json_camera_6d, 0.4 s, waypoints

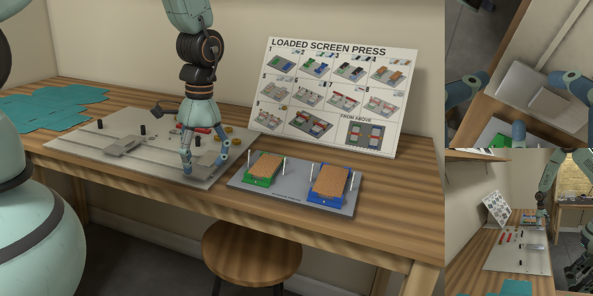R -55 28 819, -4 92 38, 42 -33 85, 74, tips 0 -45 147, 39 22 146, -39 23 147. Base. Camera 424, 3 -90 -42
{"arm": {"position": [-0.055, 0.028, 0.819], "rotation": [-0.908, -0.194, 0.371, 0.417, -0.333, 0.845], "gripper": 0.074, "thumb": [0.000, -0.045, 0.147], "index": [0.039, 0.022, 0.146], "middle": [-0.039, 0.023, 0.147]}, "base": [0.000, 0.000, 0.000]}

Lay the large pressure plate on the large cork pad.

{"arm": {"position": [-0.055, 0.049, 0.830], "rotation": [-0.908, -0.194, 0.372, 0.418, -0.334, 0.845], "gripper": 0.075, "thumb": [0.000, -0.045, 0.147], "index": [0.039, 0.022, 0.146], "middle": [-0.039, 0.023, 0.147]}, "base": [0.000, 0.000, 0.000]}
